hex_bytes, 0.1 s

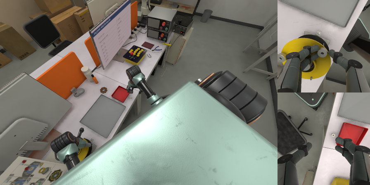R -30 689 397, 0 100 0, -98 0 20, 58, tips 0 -38 145, 12 37 146, -12 37 147. L -354 746 28, -3 100 0, 99 3 -17, 24, tips 0 21 146, 12 -20 147, -12 -20 146. Base. Camera 886, 0 87 49, 100 0 0

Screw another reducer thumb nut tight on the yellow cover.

80080080080080080089780080080080080080080080080080B80680B80980352FCFE800800800800800800800800800800800800
